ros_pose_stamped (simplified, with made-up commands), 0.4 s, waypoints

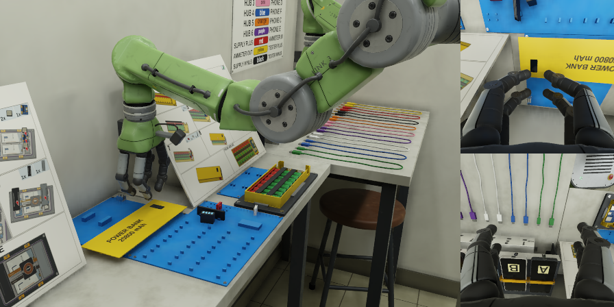R 328 -514 144, 0 0 -100, 0 100 0, 126, tips 18 -74 147, 18 74 147, -18 74 147, -18 -75 146. L 556 38 54, 3 -12 -99, 11 99 -12, 20, tips 19 18 146, 18 -18 147, -18 -18 147, -18 18 147. Base. Camera 127 829 420, 29 -90 -31, -95 -31 3
right_pose: {position: {x: 0.3276, y: -0.5142, z: 0.1440}, orientation: {x: 0.002, y: 1.000, z: -0.002, w: 0.000}}
right_gripper: {position: 0.1261}
right_thumb: {thumb_x: 0.0184, thumb_y: -0.0741, thumb_z: 0.1466}
right_index: {index_x: 0.0184, index_y: 0.0738, index_z: 0.1467}
right_middle: {middle_x: -0.0184, middle_y: 0.0738, middle_z: 0.1467}
right_ring: {ring_x: -0.0184, ring_y: -0.0747, ring_z: 0.1462}
left_pose: {position: {x: 0.5559, y: 0.0383, z: 0.0545}, orientation: {x: 0.052, y: 0.997, z: -0.061, w: 0.017}}
left_gripper: {position: 0.0198}
left_thumb: {thumb_x: 0.0186, thumb_y: 0.0178, thumb_z: 0.1463}
left_index: {index_x: 0.0184, index_y: -0.0180, index_z: 0.1466}
left_middle: {middle_x: -0.0184, middle_y: -0.0181, middle_z: 0.1468}
left_ring: {ring_x: -0.0184, ring_y: 0.0181, ring_z: 0.1466}
base: {forward: 0.0000, left: 0.0000, turn_left: 0.000}

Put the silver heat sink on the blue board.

right_pose: {position: {x: 0.3275, y: -0.5141, z: 0.1440}, orientation: {x: 0.002, y: 1.000, z: -0.002, w: 0.000}}
right_thumb: {thumb_x: 0.0184, thumb_y: -0.0738, thumb_z: 0.1467}
right_index: {index_x: 0.0184, index_y: 0.0736, index_z: 0.1467}
right_middle: {middle_x: -0.0184, middle_y: 0.0736, middle_z: 0.1467}
right_ring: {ring_x: -0.0184, ring_y: -0.0743, ring_z: 0.1463}
left_pose: {position: {x: 0.6069, y: 0.0110, z: 0.0476}, orientation: {x: 0.053, y: 0.996, z: -0.073, w: 0.027}}
left_gripper: {position: 0.0202}
left_thumb: {thumb_x: 0.0186, thumb_y: 0.0180, thumb_z: 0.1461}
left_index: {index_x: 0.0184, index_y: -0.0184, index_z: 0.1463}
left_middle: {middle_x: -0.0184, middle_y: -0.0185, middle_z: 0.1465}
left_ring: {ring_x: -0.0184, ring_y: 0.0183, ring_z: 0.1462}
base: {forward: 0.0000, left: -0.0001, turn_left: 0.000}
